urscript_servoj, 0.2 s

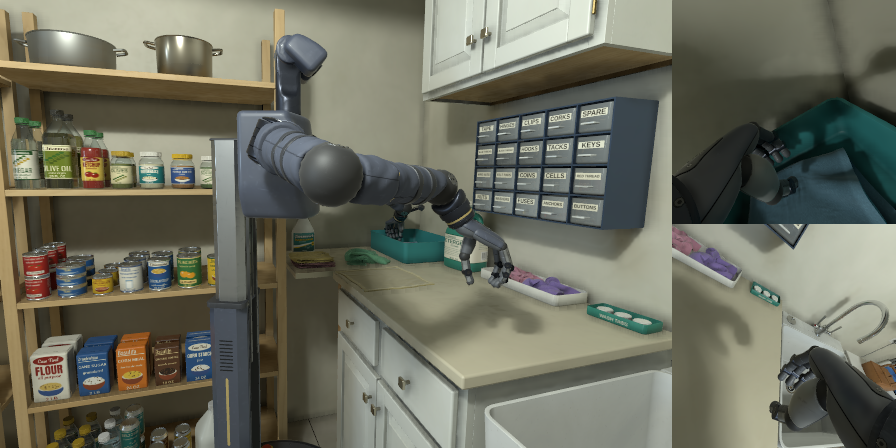R joints 67 63 -79 118 46 -65 59, 526 -250 1061, -1 0 -100, 100 6 -1, 31, tips 15 24 124, 21 70 125, 4 70 125, -13 70 122, -28 72 109. L joints 69 59 -124 24 75 -50 110, 419 850 965, 8 26 -96, 40 -89 -21, 29, tips 15 -25 125, 21 -69 125, 4 -69 125, -13 -69 122, -28 -71 109. Torso joints 843. Base. Camera 288 -1078 1286, -9 99 -13, 100 10 1
servoj([1.1719, 1.0981, -1.3798, 2.0527, 0.7954, -1.1308, 1.0255]) # right
rq_move(171) # right
set_thumb([0.015, 0.024, 0.124]) # right
set_index([0.021, 0.070, 0.125]) # right
set_middle([0.004, 0.070, 0.125]) # right
set_ring([-0.013, 0.070, 0.122]) # right
set_little([-0.028, 0.072, 0.109]) # right
servoj([1.2064, 1.0247, -2.1620, 0.4264, 1.3092, -0.8642, 1.9261]) # left
rq_move(178) # left
set_thumb([0.015, -0.025, 0.125]) # left
set_index([0.021, -0.069, 0.125]) # left
set_middle([0.004, -0.069, 0.125]) # left
set_ring([-0.013, -0.069, 0.122]) # left
set_little([-0.028, -0.071, 0.109]) # left
set_torso([0.843])
set_base([0.000, 0.000, 0.0000])

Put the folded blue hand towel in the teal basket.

servoj([1.1719, 1.0972, -1.3799, 2.0509, 0.7960, -1.1302, 1.0246]) # right
rq_move(172) # right
set_thumb([0.015, 0.023, 0.124]) # right
set_ring([-0.012, 0.070, 0.122]) # right
set_little([-0.027, 0.073, 0.109]) # right
servoj([1.2835, 1.0665, -2.1766, 0.5052, 1.2544, -0.9069, 1.9363]) # left
set_index([0.021, -0.069, 0.126]) # left
set_middle([0.004, -0.068, 0.126]) # left
set_little([-0.027, -0.071, 0.109]) # left
set_base([0.000, 0.000, -0.0001])
